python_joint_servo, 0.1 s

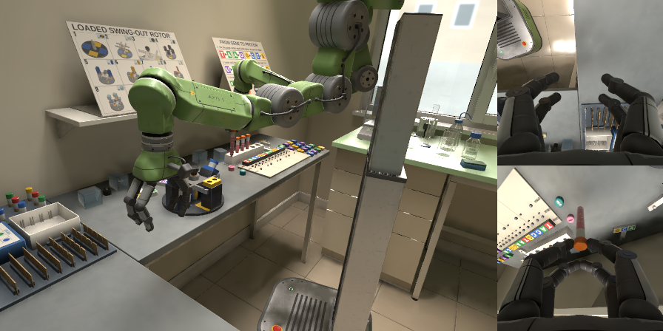R joints -35 -29 83 55 21 -130 29, 468 -57 225, 30 -31 -90, 70 71 -1, 16, tips 19 -15 146, 18 17 146, -18 6 143, -18 -7 143. L joints 57 2 67 34 47 -130 -119, 343 603 185, -1 0 -100, 31 95 0, 63, tips 18 39 146, 18 -40 146, -18 -40 147, -18 39 146. Torso joints 812. Base. Camera -13 1083 527, 31 -88 -35, -93 -35 7
right.servo_j([-0.608, -0.499, 1.451, 0.967, 0.373, -2.275, 0.505])
right.gripper.move(0.016)
right.move_thumb(0.019, -0.015, 0.146)
right.move_index(0.018, 0.017, 0.146)
right.move_middle(-0.018, 0.006, 0.143)
right.move_ring(-0.018, -0.007, 0.143)
left.servo_j([0.995, 0.038, 1.168, 0.596, 0.812, -2.265, -2.069])
left.gripper.move(0.063)
left.move_thumb(0.018, 0.039, 0.146)
left.move_index(0.018, -0.040, 0.146)
left.move_middle(-0.018, -0.040, 0.147)
left.move_ring(-0.018, 0.039, 0.146)
torso.move(0.812)
base.move(0.000, 0.000, 0.000)

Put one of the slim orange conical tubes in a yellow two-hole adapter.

right.servo_j([-0.723, -0.387, 1.467, 0.827, 0.410, -2.337, 0.654])
right.gripper.move(0.001)
right.move_thumb(0.019, -0.007, 0.143)
right.move_index(0.018, 0.004, 0.142)
right.move_middle(-0.018, 0.004, 0.142)
right.move_ring(-0.018, -0.004, 0.142)
left.servo_j([0.996, 0.038, 1.168, 0.596, 0.812, -2.265, -2.070])
left.move_middle(-0.018, -0.039, 0.147)
left.move_ring(-0.018, 0.040, 0.146)
